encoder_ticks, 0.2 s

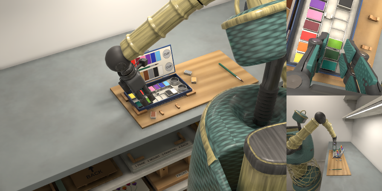R joints 135 -11 57 105 -54 -73 -17, 539 181 809, 13 -42 -90, -96 -27 -1, 32. Torso joints 419. Camera -638 466 1827, 75 -18 -64, -23 -97 -1
3589,1925,2696,3243,1434,1212,1849,32,419

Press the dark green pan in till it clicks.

3594,1932,2697,3246,1436,1210,1845,44,419
